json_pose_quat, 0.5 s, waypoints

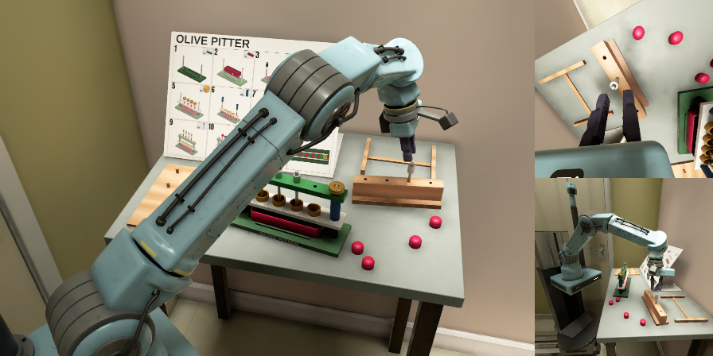R 728 -4 131, 10 -24 -96, -92 -40 0, 21. Base. Camera -27 -457 736, 50 60 -62, 75 -66 -3
{"arm": {"position": [0.728, -0.004, 0.131], "rotation": [0.075, 0.829, -0.544, 0.110], "gripper": 0.021}, "base": [0.000, 0.000, 0.000]}

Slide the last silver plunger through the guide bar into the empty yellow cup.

{"arm": {"position": [0.737, -0.008, 0.128], "rotation": [0.073, 0.829, -0.543, 0.112], "gripper": 0.024}}
